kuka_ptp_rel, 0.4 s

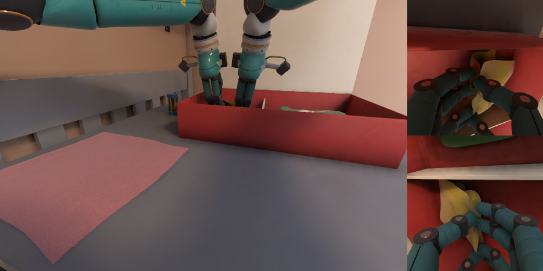R joints 116 34 -91 64 -97 63 72, 697 -31 860, 40 5 -92, -90 23 -38, 0, tips 0 -4 142, 12 9 145, -12 6 144. L joints 100 33 -56 60 -114 74 36, 711 42 862, 36 -18 -92, 91 -14 39, 0, tips 0 6 143, 12 -7 145, -12 -6 145. Torso joints 401. Base. Head 8 22. Camera 190 13 965, 92 13 -37, 14 -99 0

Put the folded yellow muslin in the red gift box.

R: PTP_REL {A1 -1.00, A2 -0.23, A3 1.39, A4 -0.56, A5 3.87, A6 2.30, A7 -2.45}
L: PTP_REL {A1 -0.21, A2 -0.30, A3 0.06, A4 -0.74, A5 2.77, A6 3.40, A7 -1.06}
